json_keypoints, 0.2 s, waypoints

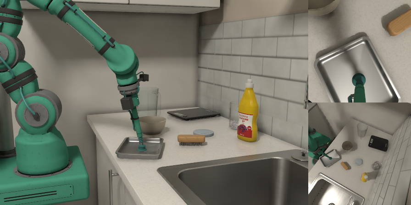R 375 -28 -2, 21 4 -98, 72 -68 13, 0. Camera 80 -1001 345, 32 93 -18, 95 -32 0
{"arm": {"points": [349.6, -32.0, 115.5, 368.1, -20.9, -3.0, 382.5, -34.5, -0.3]}}

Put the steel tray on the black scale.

{"arm": {"points": [349.9, -32.0, 134.1, 369.0, -20.7, 15.8, 383.5, -34.2, 18.5]}}
